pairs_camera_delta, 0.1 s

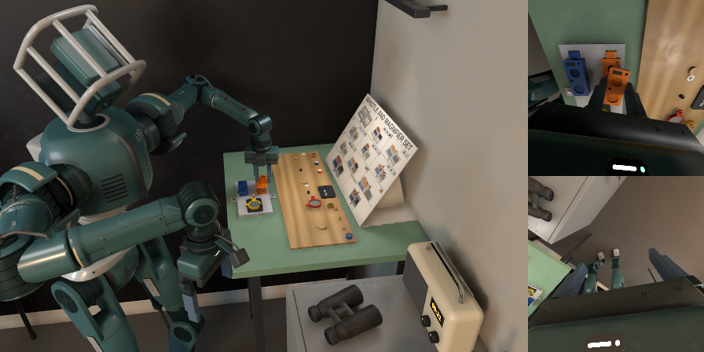R -100 221 861, 4 84 54, -43 50 -75, 110. L -3 10 1572, 4 84 54, 99 3 -13, 31. Base. Camera 904, -4 -84 -54

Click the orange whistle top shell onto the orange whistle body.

R: position x=+0 y=+0 z=+0 | L: position x=-7 y=+0 z=+6 rotation rx=-0.5 ry=-9.3 rz=-5.9 grip=-31 | base forward=+0 left=+0 turn_left=+0.0
